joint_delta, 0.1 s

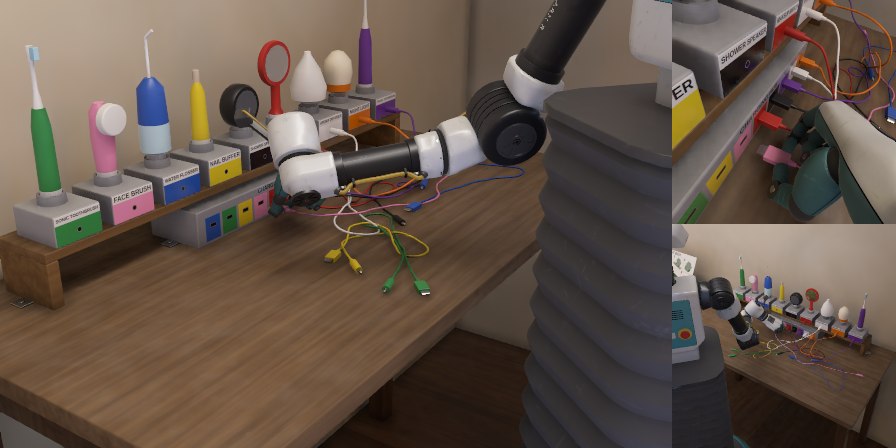R joints 12 19 69 -25 -90 139, 392 -528 23, 29 -30 -91, -70 -72 2, 5, tips 18 32 107, 18 60 109, 7 46 62, -10 44 55, -22 42 50. Torso joints 427. Base. Camera 626 765 533, -23 -90 -38, -97 25 -1

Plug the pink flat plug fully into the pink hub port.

R511498482490504513495t501510495i502488493m500500500r500500500l500500500 B500500500
